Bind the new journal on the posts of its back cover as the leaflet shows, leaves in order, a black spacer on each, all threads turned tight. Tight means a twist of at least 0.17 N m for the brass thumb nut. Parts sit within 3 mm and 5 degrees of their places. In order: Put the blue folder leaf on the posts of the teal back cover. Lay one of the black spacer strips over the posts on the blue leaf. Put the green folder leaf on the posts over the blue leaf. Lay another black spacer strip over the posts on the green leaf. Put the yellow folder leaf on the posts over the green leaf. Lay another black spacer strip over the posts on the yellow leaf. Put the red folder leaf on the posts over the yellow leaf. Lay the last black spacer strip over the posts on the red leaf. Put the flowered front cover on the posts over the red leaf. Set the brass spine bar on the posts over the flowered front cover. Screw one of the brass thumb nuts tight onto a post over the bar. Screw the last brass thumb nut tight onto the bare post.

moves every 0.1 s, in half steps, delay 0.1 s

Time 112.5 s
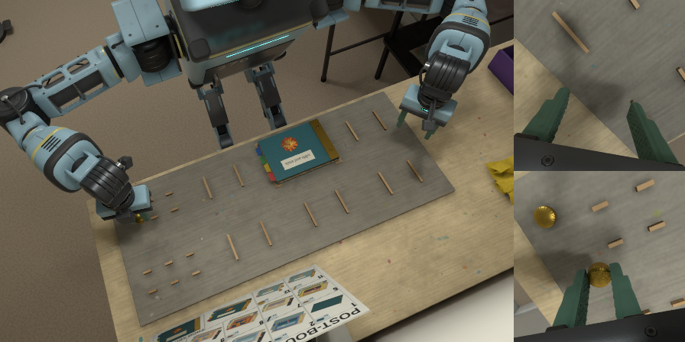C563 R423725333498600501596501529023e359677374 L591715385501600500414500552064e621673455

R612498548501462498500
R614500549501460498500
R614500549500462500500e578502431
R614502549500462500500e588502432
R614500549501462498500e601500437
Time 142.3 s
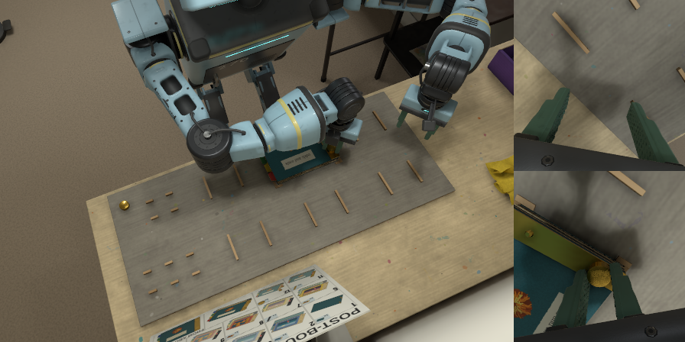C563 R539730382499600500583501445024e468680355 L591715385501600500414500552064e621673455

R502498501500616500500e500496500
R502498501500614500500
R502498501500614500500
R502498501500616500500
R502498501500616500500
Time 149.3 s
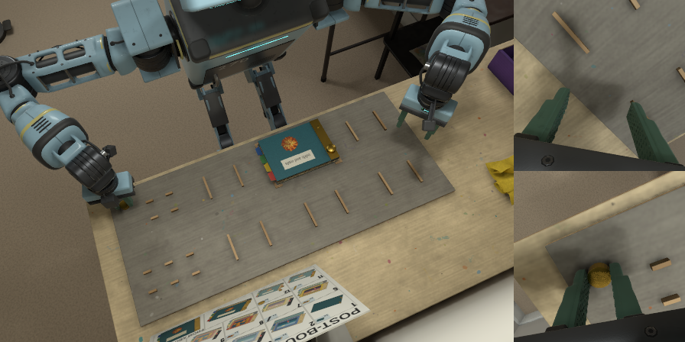C563 R402732345500600501597500523024e346673397 L591715385501600500414500552064e621673455

R574458531502472501500
R598480535502462501500
R611494533500458500500
R618500527500458500500e562522398
R621500522501458498500e578516393
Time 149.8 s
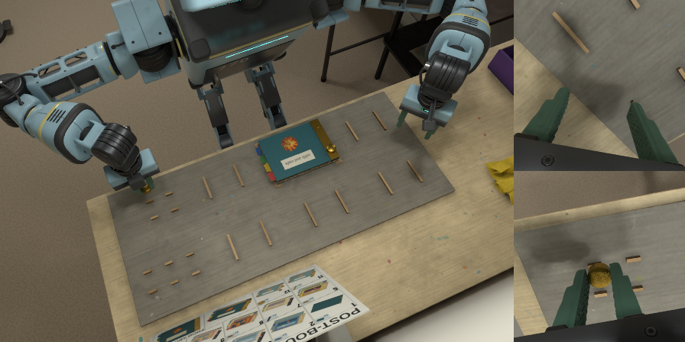C563 R425725353498600501586501551024e356678377 L591715385501600500414500552064e621672455

R624500527501456498500e594514395
R626500538500456500500e613518396
R624498552500456500500e624514407
R616500562501456498500e629512423
R605500571501456498500e626508439
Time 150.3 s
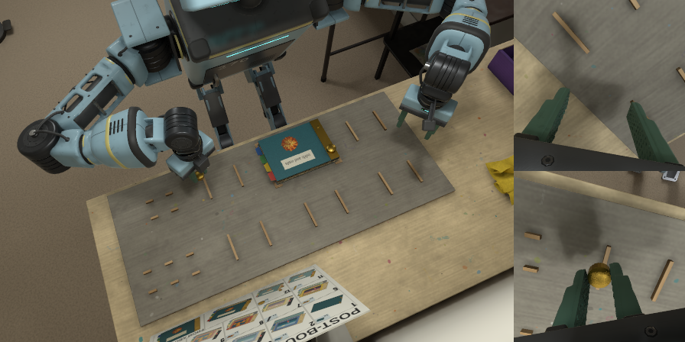C563 R458724363498600500558501582024e387682351 L591715385501600500414500552064e621673455

R597500575501456498500e634506452
R601500570501458498500e639504462
R607500559503458499500e641502476
R611498552501456498500e639478489
R613500548500456500500e633470500
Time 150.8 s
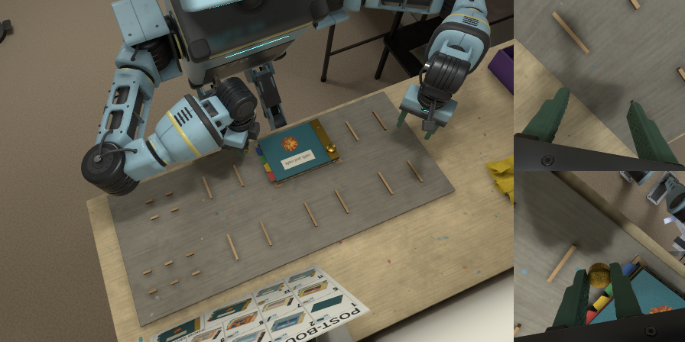C563 R486724382498600500520500598024e425681342 L591715385501600500414500552064e621673455

R614498549500456500500e631480512
R613500548501456498500e625494525
R609500545501458498500e612496531
R599502539501464498500
R569512527501474498500
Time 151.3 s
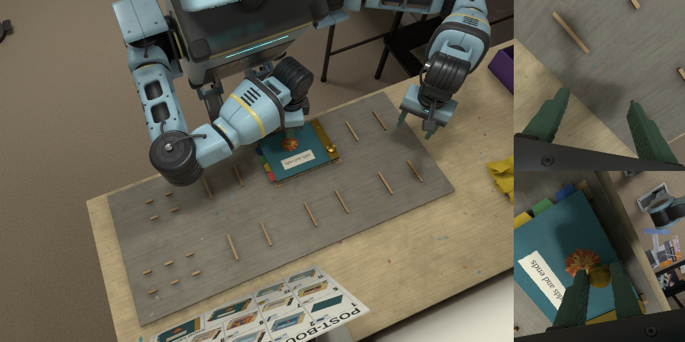C563 R516725395498600500480500598024e458678350 L591716385501600500414500552064e621673455

R537520515499486497500
R513516504
R503506499501498498500
hold
R500500500
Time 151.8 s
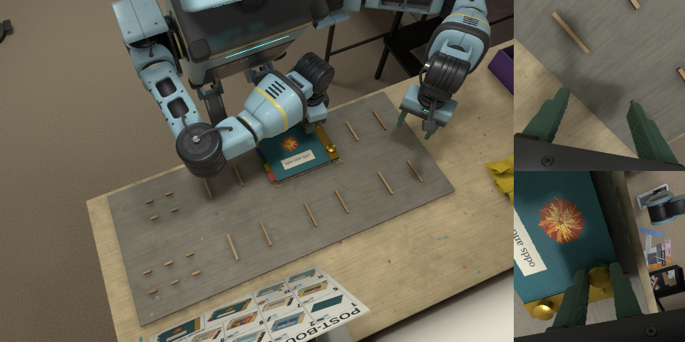C563 R524728398499600500470500595024e462679352 L591715385501600500414500552064e621673455

R502500501
R515500505
R531502508
R537502510
R533502509500502500500
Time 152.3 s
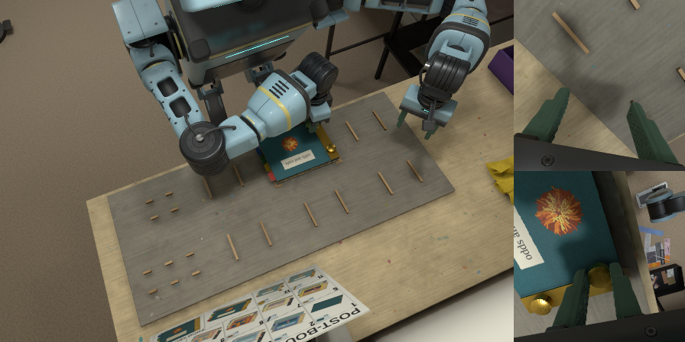C563 R528728399499600500470500595024e467679354 L591715385501600500414500552064e621673455

R520502504
R508502503500500500500
R500506500
R500508500
R500506500
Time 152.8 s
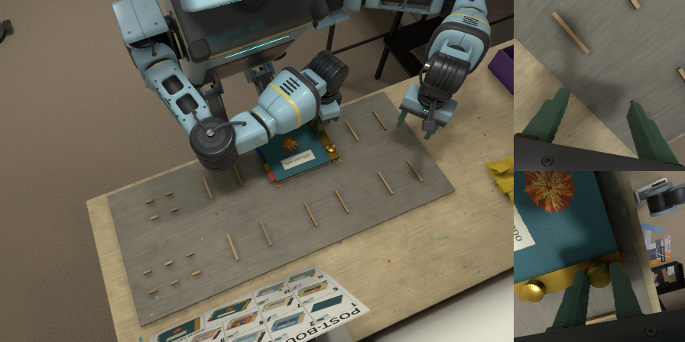C563 R532729400499600500471500596024e469680356 L591715385501600500414500552064e621673455

hold
hold
R500502500500546500500
R500502500500594500500
R500502500500610500500
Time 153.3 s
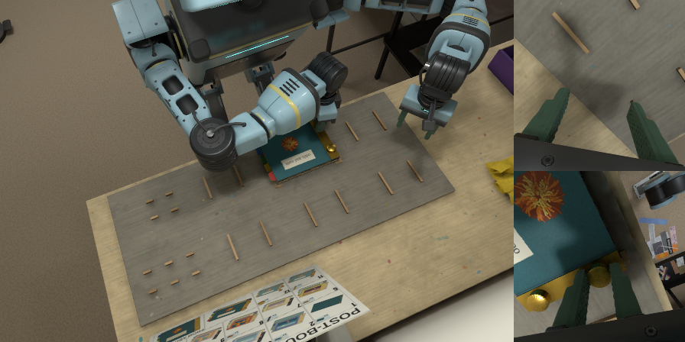C563 R532729400499600500504500600024e469680356 L591715385501600500414500552064e621673455

R502502501500612500500
R502502501500614500500
R502502501500614500500
R500502500500612500500
R500502500500612500500
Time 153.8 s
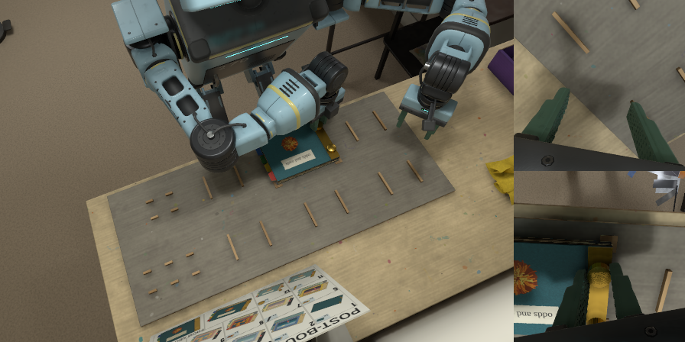C563 R532729400499600500589501546024e469681356 L591715385501600500414500552064e621673455

R500502500500612500500
R502502501500612500500
R502502501500612500500
R500502500500610500500
R500502500500610500500
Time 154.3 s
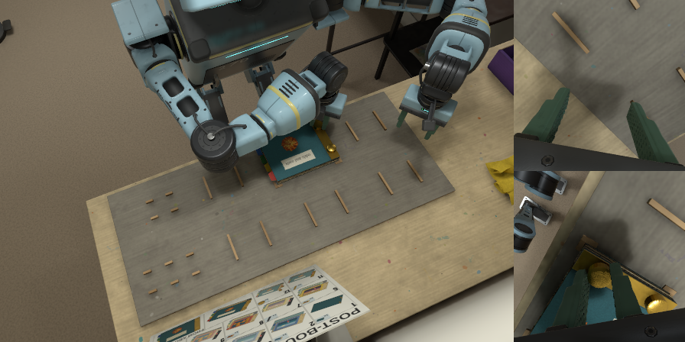C563 R532729400499600500584501446024e469683356 L591715385501600500414500552064e621673455

R500502500500612500500
R500502500500612500500
R500502500500612500500
R500502500500610500500
R500502500500610500500
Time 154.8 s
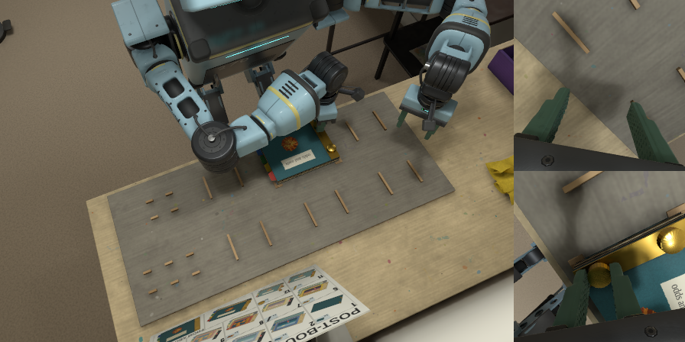C563 R532729400499600500495500400024e469684356 L591715385501600500414500552064e621673455

R500502500500612500500
R500502500500612500500
R500502500500610500500e500498500
R500500500500612500500e499476497
R500500500500612500500
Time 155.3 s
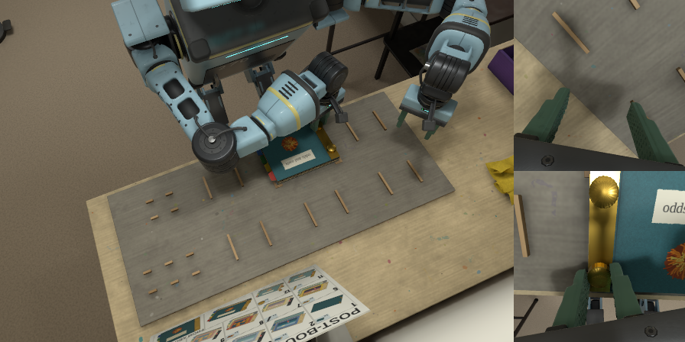C563 R532730400499600499411499455024e469683356 L591715385501600500414500552064e621673455

R500500500500612500500
R500500500500610500500
R500500500500604500500e500498500
R502500501500564500500
R502500501500524500500
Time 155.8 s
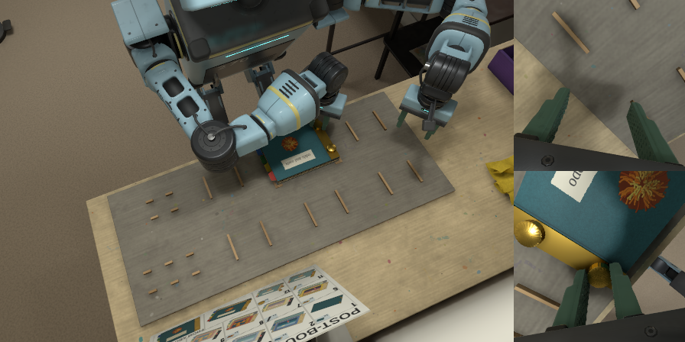C563 R532730400498600500409499542024e469683356 L591715385501600500414500552064e621672455

hold
hold
R502500501500484500510
R502500501500464500509
R500500500500430500500
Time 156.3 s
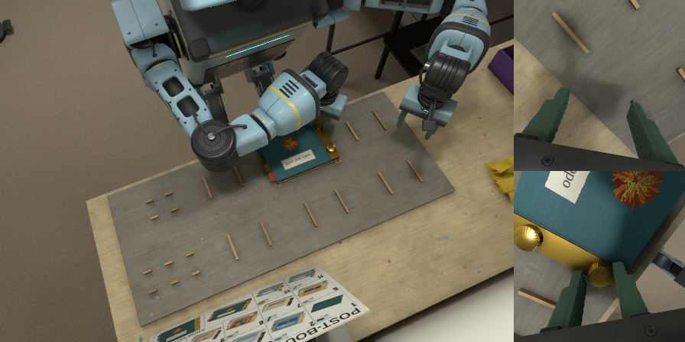C563 R532730400498600499406499533034e470682356 L591715385501600500414500552064e621673456

R498500499500400500500
R500500500500388500500
R500500500500386500500
R500500500500386500500
R500500500500388500500
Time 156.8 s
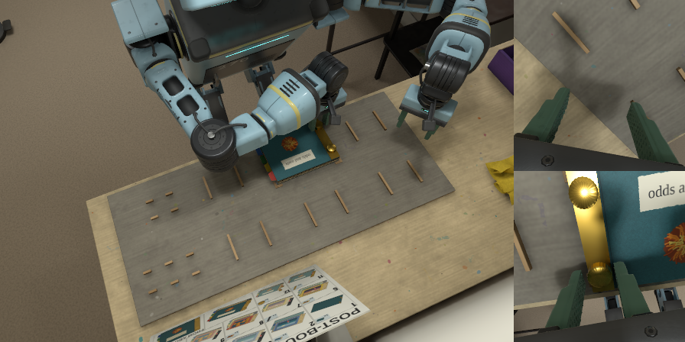C563 R532730400499600499422498437033e469681356 L591715385501600500414500552064e621673456

R500500500500388500500
R500500500500388500500
R500500500500388500500
R500500500500388500500
R500500500502386501500
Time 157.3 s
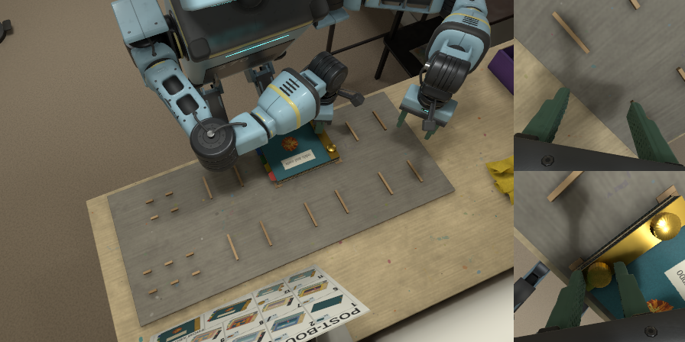C563 R532730400499600499516499401033e469680356 L591715385501600500414500552064e621673456

R500498500502386501500
R500498500500388500500
R500500500500388500500
R500500500500388500500
R500500500500388500500
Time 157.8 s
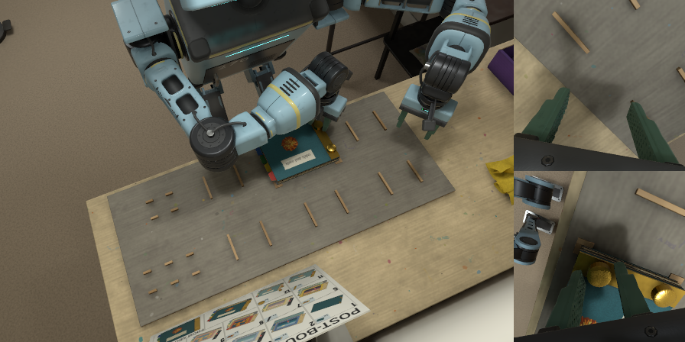C563 R532729400499600500594501467033e469680356 L591715385501600500414500552064e621673456

R500500500500388500500
R500500500500386500500
R500500500500386500500
R500500500502388501500
R500500500502388501500
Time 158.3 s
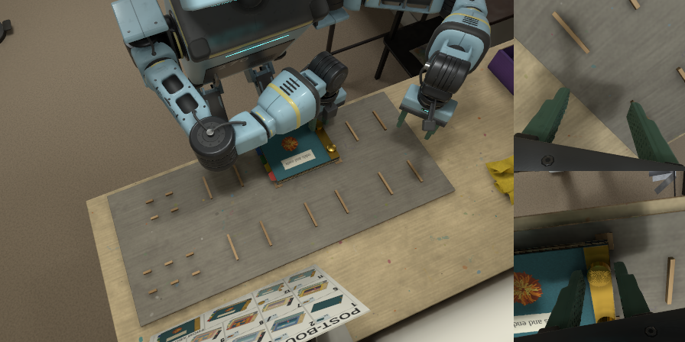C563 R532729400499600500575501566033e469679356 L591715385501600500414500552064e621673456

R500500500500388500500
R500500500500388500500
R500500500500386500500
R500500500500392500500
R500500500500430500500
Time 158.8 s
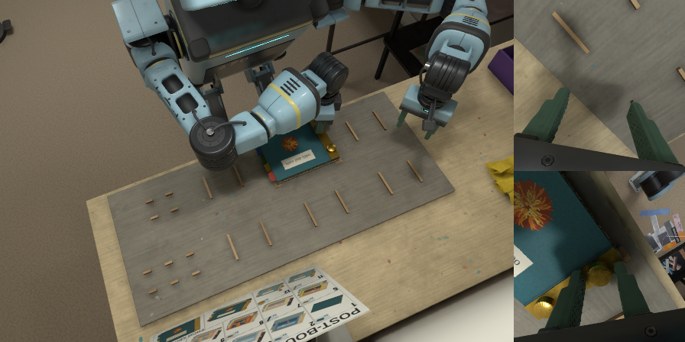C563 R532729400498600500480500598033e469679356 L591715385501600500414500552064e621673456

R500500500500474500500
hold
hold
R500500500500514500467
R500500500500532500500
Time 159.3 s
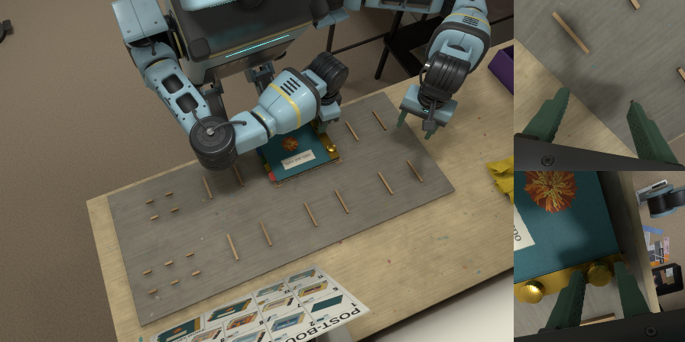C563 R532729400498600500472499596029e469679356 L591715385501600500414500552064e621673456

R500500500500566500500
R500500500500596500500
R500500500500610500500
R500500500500612500500
R500500500500614500500
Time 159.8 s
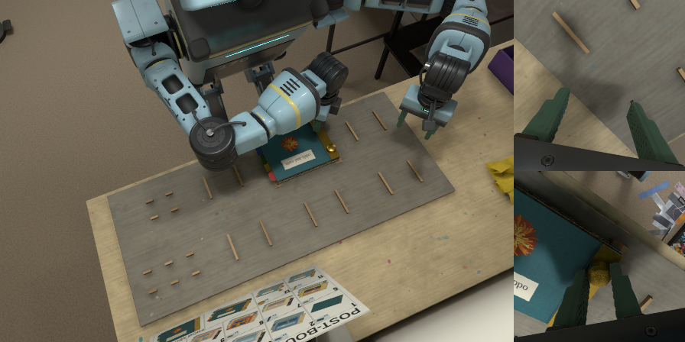C563 R532729400499600500554500584023e469680356 L591715385501600500414500552064e621673456

R500500500500612500500
R500500500500614500500
R500500500500614500500
R500500500499612502500
R500500500499612502500
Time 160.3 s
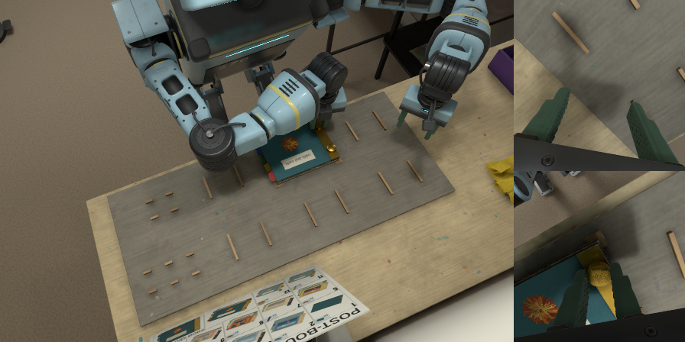C563 R532729400499600500600501493023e469680356 L591715385501600500414500552064e621673456

R500500500500612500500e502496501
R500500500500612500500
R500500500500614500500
R500500500500614500500
R500500500500612500500
